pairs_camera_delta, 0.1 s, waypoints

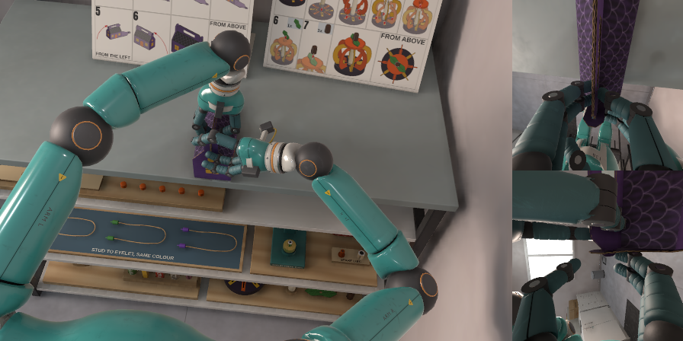R -105 -40 1078, -91 -10 41, 30 54 79, 48, tips 0 -33 145, 12 31 146, -12 32 147. L -89 -74 1120, -19 59 79, 98 18 10, 0, tips 0 6 143, 12 -8 145, -12 -8 146. Base. Camera 970, 5 -61 -79

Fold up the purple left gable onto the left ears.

R: position x=+1 y=-3 z=+5 rotation rx=-0.2 ry=+0.2 rz=+0.2 grip=+4 thumb thumb_x=+0 thumb_y=-1 thumb_z=+0 index index_x=+0 index_y=+8 index_z=+1 middle middle_x=+0 middle_y=+1 middle_z=+0 | L: position x=+0 y=+1 z=+0 rotation rx=-0.3 ry=+0.6 rz=-0.5 thumb thumb_x=+0 thumb_y=-19 thumb_z=-11 index index_x=+0 index_y=+16 index_z=-8 middle middle_x=+0 middle_y=+16 middle_z=-8 | base forward=+0 left=+0 turn_left=+0.0
